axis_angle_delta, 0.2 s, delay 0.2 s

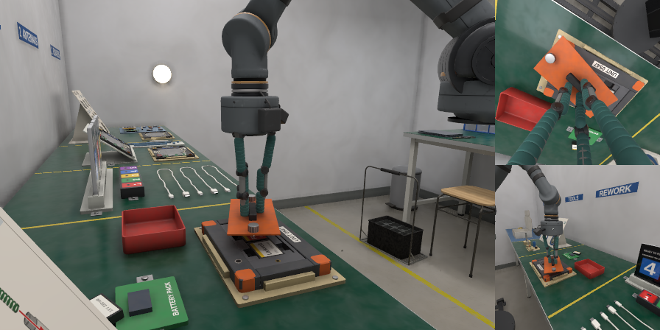R 557 -4 73, 0 0 -100, -96 -28 0, 22. Base. Camera 398 581 286, 26 -94 -22, -96 -27 0

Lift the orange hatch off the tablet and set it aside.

position: 2.0 -3.8 0.1; rotation: -0.02 0.00 -1.00 17.7; gripper: 1.0
base: 0.0 0.0 0.0
